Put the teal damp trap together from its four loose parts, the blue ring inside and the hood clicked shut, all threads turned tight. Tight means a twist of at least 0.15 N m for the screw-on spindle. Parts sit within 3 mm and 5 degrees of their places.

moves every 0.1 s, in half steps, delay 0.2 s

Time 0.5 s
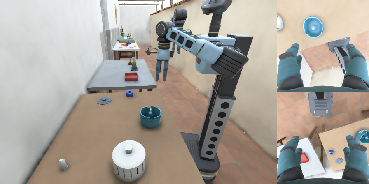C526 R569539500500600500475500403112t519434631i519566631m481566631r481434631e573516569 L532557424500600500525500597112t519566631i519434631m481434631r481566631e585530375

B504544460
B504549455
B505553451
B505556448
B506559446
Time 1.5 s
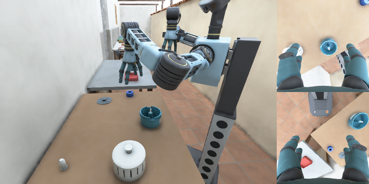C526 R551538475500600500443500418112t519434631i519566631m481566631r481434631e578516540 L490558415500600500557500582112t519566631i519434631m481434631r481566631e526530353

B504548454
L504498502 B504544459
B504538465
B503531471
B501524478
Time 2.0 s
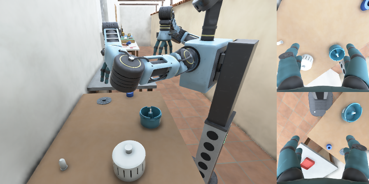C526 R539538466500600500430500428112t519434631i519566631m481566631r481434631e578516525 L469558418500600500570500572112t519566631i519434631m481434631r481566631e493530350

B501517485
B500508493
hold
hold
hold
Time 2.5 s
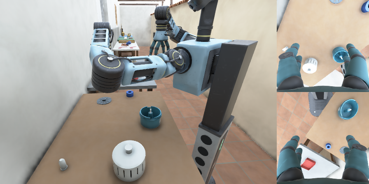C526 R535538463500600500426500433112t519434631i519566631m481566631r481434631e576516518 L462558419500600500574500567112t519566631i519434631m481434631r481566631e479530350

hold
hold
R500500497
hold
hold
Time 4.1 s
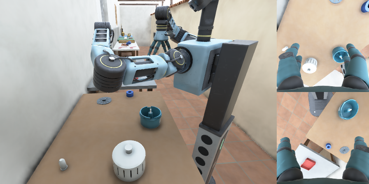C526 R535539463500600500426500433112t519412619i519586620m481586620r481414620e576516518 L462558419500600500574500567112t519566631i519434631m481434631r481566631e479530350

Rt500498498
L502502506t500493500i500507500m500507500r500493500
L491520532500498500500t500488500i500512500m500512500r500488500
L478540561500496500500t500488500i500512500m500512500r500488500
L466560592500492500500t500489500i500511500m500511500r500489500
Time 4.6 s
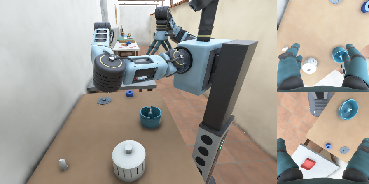C526 R535539463500600500426500433112t519408615i519594613m481594613r481406613e576516518 L462558420500600500574500567109t519562631i519437631m481437631r481563631e479530350

L459574610501490502500t500495500i500509501m500509501r500491501
L456580619501488502500t500479500i500532499m500532499r500468499
L456584622502486503500t500494501i500509501m500509501r500490501
L454586620502486503500t500479498i500531495m500531495r500469495
L458590618504486502500t500509499i500486499m500486499r500514499
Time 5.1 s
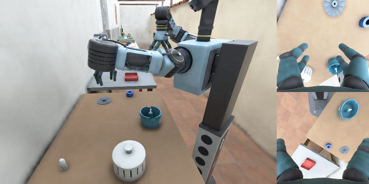C526 R535539463500600500426500433112t519408614i519594613m481594613r481406613e576516518 L453573441501600498569500572065t519542632i519461633m481461633r481539632e472519365

L458598612504486502500t500510499
L463608604504486502500
L467620591504488505500
L474624573502490503500
L486614548
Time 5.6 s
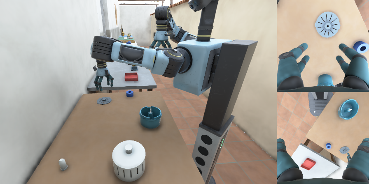C526 R535539463500600500426500433112t519408614i519594613m481594613r481406613e576516518 L443594466501600499561500579078t519548631i519453632m481453632r481547632e467520393

L493594528
L498558511
hold
hold
hold
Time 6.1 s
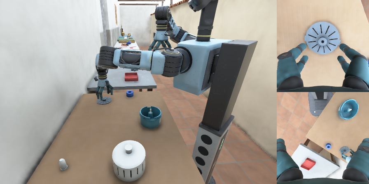C526 R535539463500600500426500433112t519408614i519594613m481594613r481406613e576516518 L440615474501600499558500581081t519549631i519451631m481451631r481549631e468531409

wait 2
L504498499
L504496499
hold
L504496499
hold
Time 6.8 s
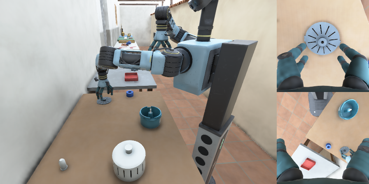C526 R535539463500600500426500433112t519408614i519594613m481594613r481406613e576516518 L440616474500600500558500581081t519549631i519451631m481451631r481549631e468532409

L504498499
hold
L504500499t500493500i500506500m500506500r500494500
L502510499t500488500i500511500m500511500r500489500
L502522499501498502500t500488500i500511500m500511500r500489500
L502534499t500488500i500511500m500511500r500489500
L502536499t500488500i500511500m500511500r500489500
L503532498t500488500i500512500m500512500r500488500
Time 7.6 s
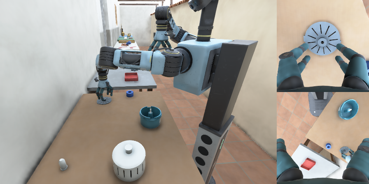C526 R535539463500600500426500433112t519408614i519594613m481594613r481406613e576516518 L440617474500600500558500581063t519539631i519459632m481459632r481541631e468532409

L503522498t500488500i500512500m500512500r500488500
L504512499t500488500i500513500m500513500r500487500
Lt500492500i500513500m500513500r500487500
Lt500495500i500506500m500506500r500492500
Lt500500499i500502499m500507499r500494499
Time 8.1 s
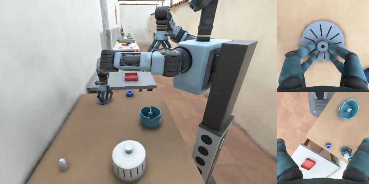C526 R535539463500600500426500433112t519408614i519594613m481594613r481406613e576516518 L440624474500600500558500582030t519521631i519475632m481475632r481525632e469536410

Lt500494498i500508497m500506498r500495498
L502494499t500488496i500519493m500515494r500487495
L502468499t500482493i500527488m500521490r500479490
L503434500t500482493i500527488m500520490r500479490
L504398499t500482493i500528488e497446485
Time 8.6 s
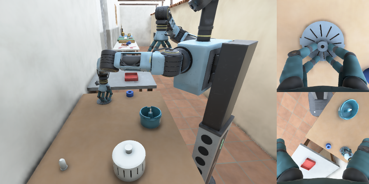C526 R535539463500600500426500433112t519408614i519594613m481594613r481406613e576516518 L440624474500600500558500582021t519518631i519480631m481487630r481514630e469536410

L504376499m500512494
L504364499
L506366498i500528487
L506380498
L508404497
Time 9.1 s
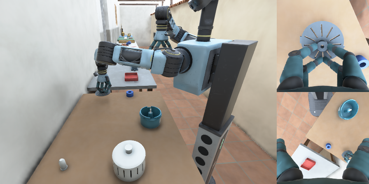C526 R535539463500600500426500433112t519408614i519594613m481594613r481406613e576516518 L440603474499600501558500582019t519516631i519481631m481495627r481506627e468525406

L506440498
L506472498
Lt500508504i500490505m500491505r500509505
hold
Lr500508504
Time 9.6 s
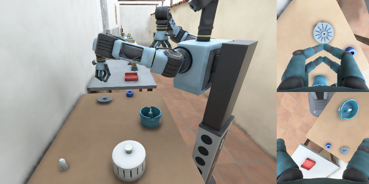C526 R535539463500600500426500433112t519408614i519594613m481594613r481406613e576516518 L441585474499600500558500582000t519506627i519495626m481495627r481506627e469518403

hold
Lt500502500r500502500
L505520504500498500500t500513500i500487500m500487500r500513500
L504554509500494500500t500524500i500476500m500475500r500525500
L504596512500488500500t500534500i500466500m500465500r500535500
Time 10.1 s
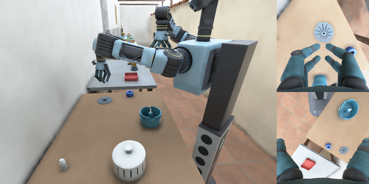C526 R535539463500600500426500433112t519408614i519594613m481594613r481406613e576516518 L441585474500600500558500582012t519514631i519486631m481486631r481514631e469518403

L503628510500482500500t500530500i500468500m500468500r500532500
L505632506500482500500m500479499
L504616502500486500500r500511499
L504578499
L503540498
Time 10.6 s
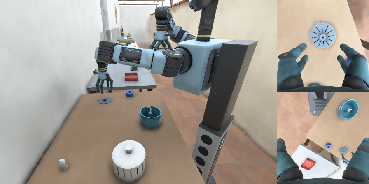C526 R535539463500600500426500433112t519408614i519594613m481594613r481406613e576516518 L441605476500600499550500587087t519552632i519449632m481449632r481551632e468527408

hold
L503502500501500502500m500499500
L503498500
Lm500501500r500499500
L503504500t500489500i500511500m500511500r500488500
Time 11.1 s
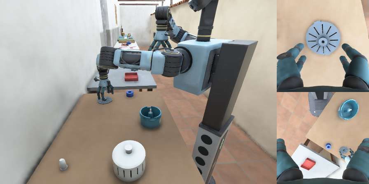C526 R535539463500600500426500433112t519408614i519594613m481594613r481406613e576516518 L441616476500600500547500588094t519555631i519445631m481446631r481555631e468532410

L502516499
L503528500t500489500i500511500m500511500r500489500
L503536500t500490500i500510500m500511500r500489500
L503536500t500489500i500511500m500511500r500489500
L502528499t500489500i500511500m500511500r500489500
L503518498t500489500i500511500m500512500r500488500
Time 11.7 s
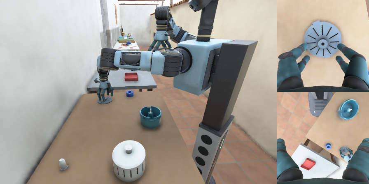C526 R535539463500600500426500433112t519408614i519594613m481594613r481406613e576516518 L441620476500600500547500588069t519542632i519457632m481457631r481542631e469534411

Lt500488500i500512500m500512500r500488500
Lt500487500i500513500m500512500r500488500
Lt500487499i500513499m500513499r500487499
Lt500493499i500513499m500511499r500489499
Lt500494500i500506500m500506500r500494500
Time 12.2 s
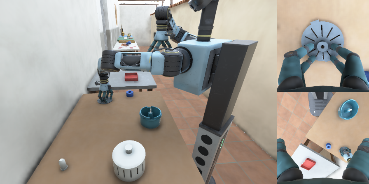C526 R535538463500600500426500433112t519408614i519594613m481594613r481406613e576516518 L441624476500600500547500588037t519525632i519472632m481474632r481526632e469536412

Lt500499500i500505500m500505500r500496500
Lt500495498i500506498m500505498r500495498
L502484499t500489496i500517494m500514494r500486494
L503454500t500483493i500525488m500521489r500478489e496472495
L503416500i500526488m500519490r500481490
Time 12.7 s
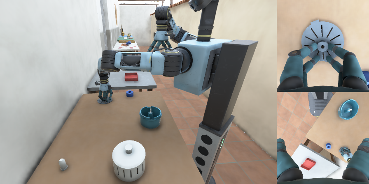C526 R535539463500600500426500433112t519408614i519594613m481594613r481406613e576516518 L441624476500600500547500588022t518519631i519480632m481485631r481515631e469536412

L504386499t500483493i500527488m500514493r500486493
L506370498
L506362498
L504372499t500483493
L504390499
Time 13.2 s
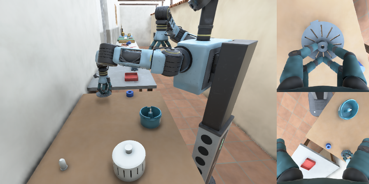C526 R535539463500600500426500433112t519408614i519594613m481594613r481406613e576516518 L441606476500600500547500588019t519517631i519482631m481494627r481505627e468527408

L504422499
L504456499
hold
hold
hold
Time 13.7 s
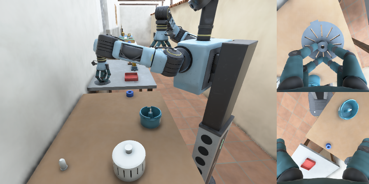C526 R535539463500600500426500433112t519408614i519594613m481594613r481406613e576516518 L441585476500600500547500588019t519517631i519482631m481494627r481505627e469519405

B500500501
B497503509
B493508524
B489512540
B485516553
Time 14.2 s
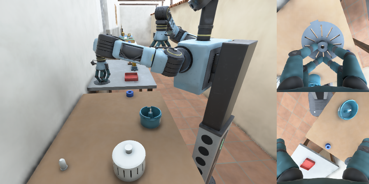C526 R534539462500600500427500431112t519408614i519594613m481594613r481406613e575516517 L440585473500600499546501589019t519517631i519482631m481495627r481505627e469519403

L500500490 B482519563
B480521570
B480521572
B480521569
B482519563
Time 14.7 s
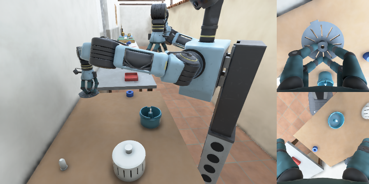C526 R525539434500600500444500417112t519408614i519594613m481594613r481406613e555516501 L431585425500600500525500597019t519517631i519482631m481495627r481505627e474519367

B485516554
B489512541
B493508526
hold
hold
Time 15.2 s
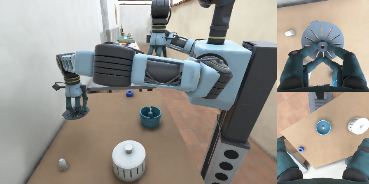C526 R523538409500600500461501408112t519408614i519594613m481594613r481406613e538516479 L433585381500600500505500600019t519517631i519482631m481494627r481505627e487519331

R503502508500504500500t500499500i500499501m500499501r500501501 B500500500
R508510514502522506500t500506504i500495504m500495504r500505504e514480519
R514518522505542511500t500505504e533454538
R518526534511566515500t500504502e552426551
R518530544512580513500t500504502i500498501m500498501r500502501e556424543
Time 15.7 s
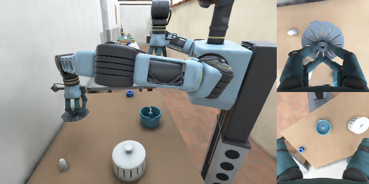C526 R523540410499600501456500410112t519410616i519592615m481592615r481408615e537515477 L433585380500600500504500600019t519517631i519482631m481494627r481505627e488519328

R517530547515588514500t500504502i500498501m500498501r500502501e555424524
R514530542517590513500i500497501m500497501r500503501e540440508
R512528536518592511500i500496502m500496502r500504502e524456492
R510528530520592507500t500502501i500498501m500498501r500502501e511470485
R510528527522592506500t500508505i500490507m500490507r500510507e503478478
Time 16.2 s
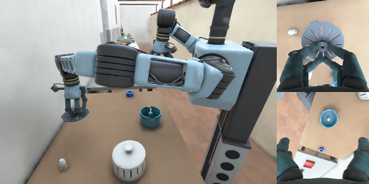C526 R526547419493599515411501453112t519416620i519587618m481587618r481413618e548499484 L433585380500600500504500600019t519517631i519482631m481494627r481505627e488519328

R510528527522592503500t500499500i500499501m500499501r500501501e498484474 L507498502500498500500
R510530527522592499500e495490476 L529502513500488500500
R507530527522592496500e492496479 L559506526500476500500
R506530525521590492500e490502483 L591512540500456500500
R506528525520590490500e489506488 L611514550500438500500
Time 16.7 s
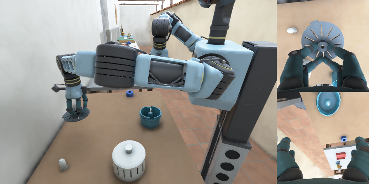C526 R528553426508594532403501523112t519416621i519583621m481583621r481417621e549494480 L435585381500600500500500600019t519517631i519482631m481494627r481505627e488519327

R507530522518590487500e489512498 L617514555500424500500
R505530524517592485500e490518507 L616514556499418498500
R505532524513592483500e493522518 L610516556499416498500
R505532524511592482500e497524527 L606516553500414497500
R505532524509590481500e503526538 L608516552500414497500
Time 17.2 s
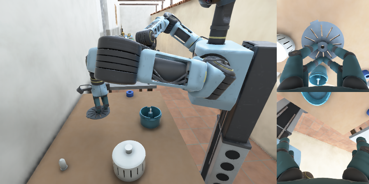C526 R529560431540587528441501581112t519416620i519584620m481584620r481416620e547495478 L458589392500600500452500588019t519517631i519482631m481495627r481505627e490515324

R505532524506590478500e509530546 L612516552500416497500
R507532522502590479500e516540563 L618516552499422498500
R507534522499592478500 L619516551500430500500
R508536521495592479500 L605514545502452499500
R508536521492590479500 L585512534502474499500
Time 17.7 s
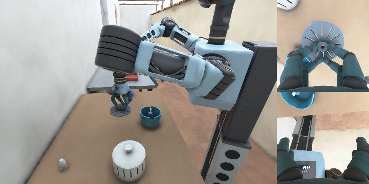C526 R530567435563577495508500600112t519416620i519584620m481584620r481416620e548502487 L482593403500600499410501543019t519517631i519482631m481495627r481505627e490511331

R509536518489590481500e564534577 L553506518
R509538518487590482500 L526502508
R509540516487592485500e595550582
R508540514483592487500e609570581
R509542513480592490500e626580574
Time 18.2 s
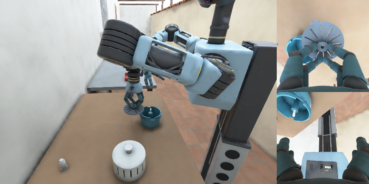C526 R531575438553565446571500570112t519415620i519584620m481584620r481416620e560510505 L496595409501600500404501527019t519517631i519482631m481494627r481505627e490508339

R511544512480590493500e638588560
R513548511479590495500e647584541
R512552509479592498500e654578524
R509558506478592501500e649568500
R510562503479586505500e629554490
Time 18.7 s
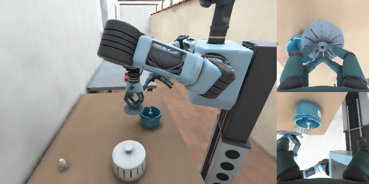C526 R532585440506552415600500507112t519415620i519584620m481584620r481416620e588527520 L496595409501600500404501527019t519517631i519482631m481494627r481505627e490508339

R507566502485566503500
R506568501492540503500
R503550500498518501500 L500500497
hold
hold
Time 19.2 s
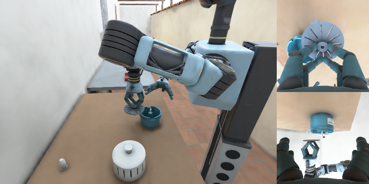C526 R533599441461540417590500457112t519415620i519584620m481584620r481416620e612538520 L496594409501600500404501527019t519517631i519482631m481494627r481505627e490509339

hold
hold
R500498497500500500500
hold
L499500496
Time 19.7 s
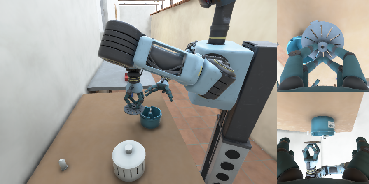C526 R533601441460541418590500456112t519415620i519584620m481584620r481416620e611539520 L496595409501600500404501527019t519517631i519482631m481494627r481505627e490509339

hold
hold
hold
hold
L524500505
L547500513
